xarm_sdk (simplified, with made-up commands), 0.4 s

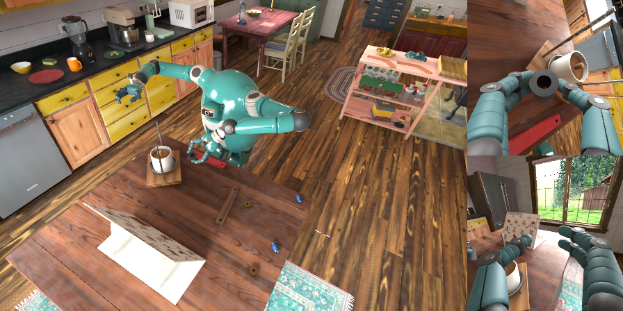R 537 -163 1247, 73 68 1, 68 -73 3, 40, tips 0 -29 146, 12 28 147, -12 28 147. L 445 225 1086, 59 -45 -67, -4 -84 54, 31, tips 0 24 144, 12 -23 146, -12 -26 146. Base. Camera 944 973 1898, -53 -51 -67, -71 70 3
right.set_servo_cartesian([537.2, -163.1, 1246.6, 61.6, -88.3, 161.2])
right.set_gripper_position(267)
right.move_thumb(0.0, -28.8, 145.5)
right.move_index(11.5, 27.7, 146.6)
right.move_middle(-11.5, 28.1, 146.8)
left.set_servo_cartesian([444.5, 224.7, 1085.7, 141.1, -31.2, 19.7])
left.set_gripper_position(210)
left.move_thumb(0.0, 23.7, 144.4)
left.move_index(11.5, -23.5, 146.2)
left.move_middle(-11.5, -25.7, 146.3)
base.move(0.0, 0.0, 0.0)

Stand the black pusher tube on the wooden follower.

right.set_servo_cartesian([537.2, -163.2, 1246.5, 60.4, -88.3, 162.4])
right.set_gripper_position(272)
right.move_thumb(0.0, -29.0, 145.5)
right.move_index(11.5, 27.6, 146.5)
right.move_middle(-11.5, 28.2, 146.8)
left.set_servo_cartesian([471.9, 141.2, 1104.1, 157.0, -48.8, -14.2])
left.set_gripper_position(108)
left.move_thumb(0.0, 2.1, 135.8)
left.move_index(11.5, -4.9, 139.7)
left.move_middle(-11.5, -5.7, 139.7)
base.move(0.1, -0.1, 0.0)
